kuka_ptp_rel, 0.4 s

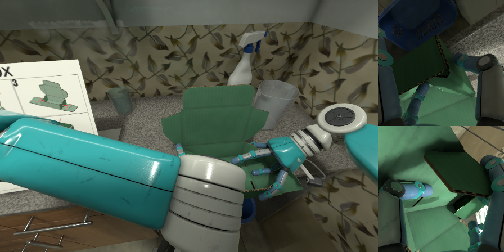R joints 5 10 -4 87 56 -93 -87, 345 -166 26, -10 70 -71, -3 71 70, 83, tips 0 -23 118, 69 0 122, 0 73 123, -77 0 121. L joints 46 8 -91 99 20 -95 32, 291 -1 46, 42 6 -91, -29 95 -7, 50, tips 0 30 123, 91 0 113, 0 -34 124, -96 0 108. Torso joints 646. Base. Head 0 45. Camera 156 1 383, 71 0 -71, 0 -100 0

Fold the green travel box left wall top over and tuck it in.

R: PTP_REL {A1 0.06, A2 -0.01, A3 -0.01, A4 -0.08, A5 -0.01, A6 0.00, A7 0.01}
R: GRIP(104.1)
L: PTP_REL {A1 -2.09, A2 1.69, A3 2.13, A4 -1.64, A5 1.43, A6 3.33, A7 1.09}
L: GRIP(38.0)
L: SET_middle({middle_x 0.0, middle_y 3.1, middle_z 0.1})
